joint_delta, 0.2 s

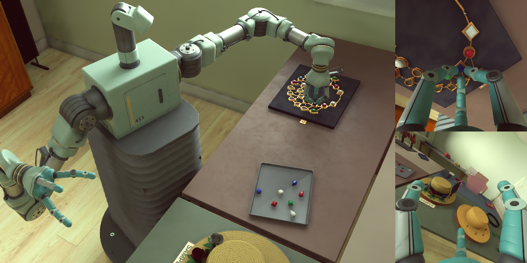R joints -6 38 74 143 -106 95 -127, 314 -383 293, 90 43 -7, 43 -90 5, 142, tips 0 -82 147, 71 41 147, -71 41 147. L joints 83 97 -89 90 -121 101 -34, 297 648 50, 0 0 -100, 100 9 0, 15, tips 0 15 146, 13 -8 147, -14 -8 147. Torso joints 247. Base. Camera 1154 -557 1222, -60 43 -68, 62 78 -6

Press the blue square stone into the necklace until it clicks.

L499500498500502496502492t500497501i496503500m504502500 B500500500
